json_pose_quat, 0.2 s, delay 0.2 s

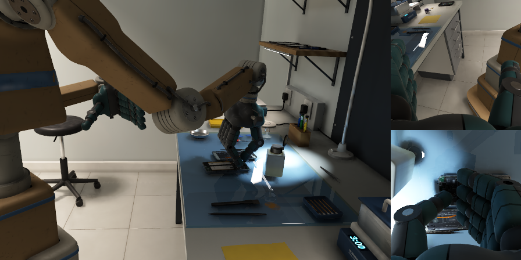R 594 -340 49, -4 3 -100, -78 63 5, 7, tips 0 -20 179, 43 12 183, 14 12 183, -14 12 183, -43 12 183. L 395 54 117, -46 -85 -26, -86 50 -13, 156, tips 0 97 180, 43 -93 184, 14 -93 184, -14 -93 184, -43 -93 184. Camera -254 -841 459, 73 60 -33, 64 -77 4
{"right": {"position": [0.594, -0.340, 0.049], "rotation": [0.010, 0.431, -0.902, -0.023], "gripper": 0.007, "thumb": [0.000, -0.020, 0.179], "index": [0.043, 0.012, 0.183], "middle": [0.014, 0.012, 0.183], "ring": [-0.014, 0.012, 0.183], "little": [-0.043, 0.012, 0.183]}, "left": {"position": [0.395, 0.054, 0.117], "rotation": [0.501, 0.361, -0.706, 0.347], "gripper": 0.156, "thumb": [0.000, 0.097, 0.180], "index": [0.043, -0.093, 0.184], "middle": [0.014, -0.093, 0.184], "ring": [-0.014, -0.093, 0.184], "little": [-0.043, -0.093, 0.184]}}

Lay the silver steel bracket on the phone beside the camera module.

{"right": {"position": [0.596, -0.340, 0.046], "gripper": 0.000, "thumb": [0.000, -0.009, 0.175], "index": [0.043, 0.007, 0.181], "middle": [0.014, 0.007, 0.181], "ring": [-0.014, 0.007, 0.181], "little": [-0.043, 0.007, 0.181]}, "left": {"index": [0.043, -0.093, 0.183], "middle": [0.014, -0.093, 0.183], "ring": [-0.014, -0.093, 0.183], "little": [-0.043, -0.094, 0.184]}}
